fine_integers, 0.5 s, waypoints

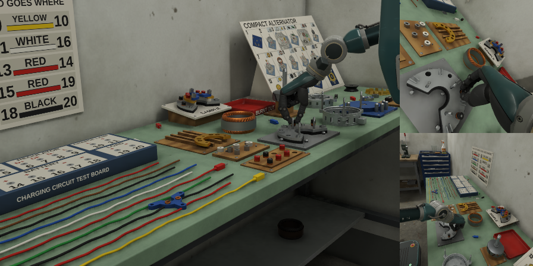R 527 -335 36, -1 0 -100, 93 37 0, 5, tips 15 36 125, 24 54 125, 7 57 127, -10 43 56, -22 42 51. Base. Camera -178 815 368, 66 -71 -27, -74 -67 -4
52677,-33550,3556,-17581,-25972,18,460,1481,3582,12479,2376,5384,12540,659,5699,12681,-1000,4304,5578,-2202,4212,5112,0,0,0

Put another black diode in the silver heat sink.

52600,-33266,3433,-17574,-25966,24,0,1479,4780,12080,2348,5161,12432,570,4809,12198,-1015,4331,5618,-2147,4169,5119,6,6,0
